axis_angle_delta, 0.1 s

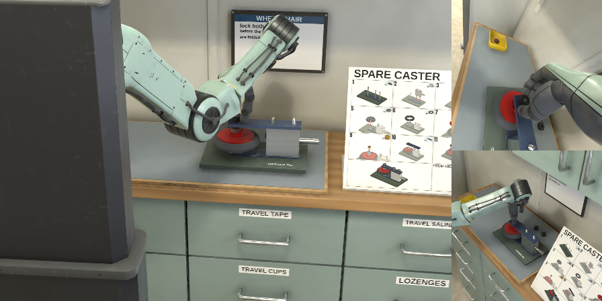R 663 -217 1040, 0 0 -100, 59 81 0, 31, tips 19 31 149, 31 81 150, 8 81 150, -14 48 79. Base. Camera -1099 -354 1788, 90 8 -43, 9 -100 0

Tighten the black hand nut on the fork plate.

position: 0.0 -0.1 0.0; rotation: 0.21 0.20 -0.96 0.2; gripper: 2.2; thumb: 0.0 0.6 0.0; index: 0.0 -0.4 0.0; middle: 0.0 -0.5 0.0; ring: 0.0 0.0 0.0
base: 0.0 0.0 0.0
